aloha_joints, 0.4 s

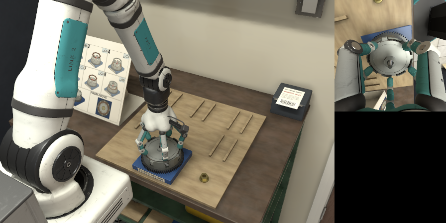R joints 0 25 132 1 23 -115, 441 0 96, 0 0 -100, -41 91 0, 98, tips 0 -57 146, 53 -17 146, 33 46 146, -33 46 147, -53 -17 146. Torso joints 786. Base. Camera -191 -444 845, 65 43 -63, 51 -86 -5
[0.005, 0.441, 2.301, 0.013, 0.397, -2.011, 0.62, 0.000, -0.057, 0.146, 0.053, -0.017, 0.146, 0.033, 0.046, 0.146, -0.033, 0.046, 0.147, -0.053, -0.017, 0.146, 0.786, 0.000, 0.000, 0.000]

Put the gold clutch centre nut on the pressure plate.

[0.150, 0.376, 2.292, 0.004, 0.471, -1.936, 0.46, 0.000, -0.044, 0.147, 0.041, -0.014, 0.147, 0.025, 0.035, 0.147, -0.025, 0.035, 0.147, -0.041, -0.013, 0.147, 0.786, 0.000, 0.000, 0.000]
